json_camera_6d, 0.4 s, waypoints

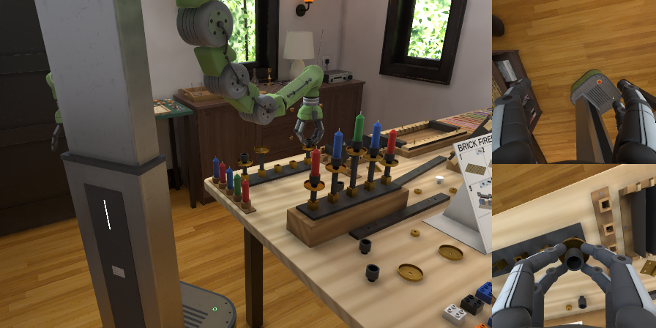R 254 -95 1433, 2 92 40, 97 -11 20, 21, tips 18 -19 146, 18 18 146, -18 18 146, -18 -18 147. L -680 -79 1405, 2 92 39, 94 -15 30, 126, tips 18 74 147, 18 -74 147, -18 -74 147, -18 74 147. Base. Camera 599, -2 -92 -40
{"right": {"position": [0.254, -0.095, 1.433], "rotation": [-0.230, -0.381, 0.895, 0.973, -0.106, 0.205], "gripper": 0.021, "thumb": [0.018, -0.019, 0.146], "index": [0.018, 0.018, 0.146], "middle": [-0.018, 0.018, 0.146], "ring": [-0.018, -0.018, 0.147]}, "left": {"position": [-0.680, -0.079, 1.405], "rotation": [-0.332, -0.366, 0.869, 0.943, -0.146, 0.299], "gripper": 0.126, "thumb": [0.018, 0.074, 0.147], "index": [0.018, -0.074, 0.147], "middle": [-0.018, -0.074, 0.147], "ring": [-0.018, 0.074, 0.147]}, "base": [0.000, 0.000, 0.000]}

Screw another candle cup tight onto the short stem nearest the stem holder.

{"right": {"position": [0.254, -0.094, 1.433], "rotation": [-0.759, -0.244, 0.603, 0.650, -0.309, 0.694], "gripper": 0.022, "thumb": [0.018, -0.019, 0.147], "index": [0.018, 0.019, 0.146], "middle": [-0.018, 0.019, 0.146], "ring": [-0.018, -0.020, 0.147]}, "left": {"position": [-0.680, -0.079, 1.405], "rotation": [-0.332, -0.367, 0.869, 0.943, -0.146, 0.299], "gripper": 0.126, "thumb": [0.018, 0.074, 0.147], "index": [0.018, -0.074, 0.147], "middle": [-0.018, -0.074, 0.147], "ring": [-0.018, 0.074, 0.147]}, "base": [0.000, 0.000, 0.000]}
